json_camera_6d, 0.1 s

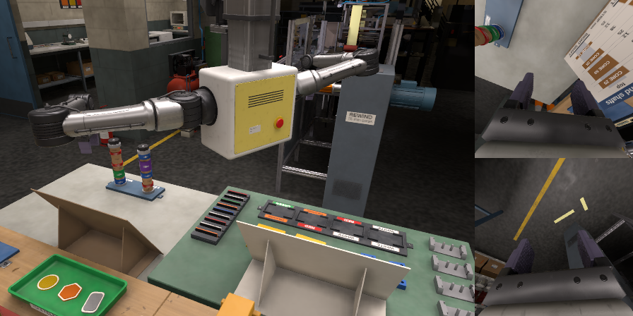R 354 -328 1709, -10 91 41, -41 -41 82, 76. L -580 -46 1280, -1 90 44, 1 44 -90, 66. Base. Camera 865, 2 -90 -44
{"right": {"position": [0.354, -0.328, 1.709], "rotation": [-0.907, 0.088, -0.411, -0.409, -0.407, 0.816], "gripper": 0.076}, "left": {"position": [-0.580, -0.046, 1.280], "rotation": [1.000, 0.003, 0.012, 0.009, 0.440, -0.898], "gripper": 0.066}, "base": [0.000, 0.000, 0.000]}

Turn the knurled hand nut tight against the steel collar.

{"right": {"position": [0.354, -0.328, 1.709], "rotation": [-0.908, 0.089, -0.410, -0.409, -0.407, 0.817], "gripper": 0.076}, "left": {"position": [-0.600, -0.036, 1.260], "rotation": [1.000, 0.005, 0.013, 0.009, 0.439, -0.899], "gripper": 0.066}, "base": [0.000, 0.000, 0.000]}
